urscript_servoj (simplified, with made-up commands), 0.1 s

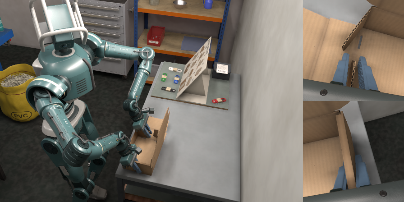R joints 84 45 -124 116 30 -61 101, 448 -198 22, 52 -4 -85, -5 -100 2, 9. L joints 85 15 -119 107 43 -71 109, 441 31 40, 50 1 -87, -1 -100 -2, 18. Torso joints 484. Base. Camera 673 -1050 1174, -16 76 -63, 97 23 3
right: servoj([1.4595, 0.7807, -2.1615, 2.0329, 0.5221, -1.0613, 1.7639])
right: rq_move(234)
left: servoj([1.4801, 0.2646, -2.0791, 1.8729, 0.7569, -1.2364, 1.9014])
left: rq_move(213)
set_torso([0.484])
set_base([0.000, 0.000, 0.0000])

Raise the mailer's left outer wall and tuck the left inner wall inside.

right: servoj([1.4252, 0.7645, -2.1721, 2.0169, 0.4561, -1.0759, 1.7968])
right: rq_move(255)
left: servoj([1.5917, 0.3399, -1.9925, 1.9668, 0.9598, -1.2515, 1.7945])
set_base([0.000, 0.000, 0.0004])
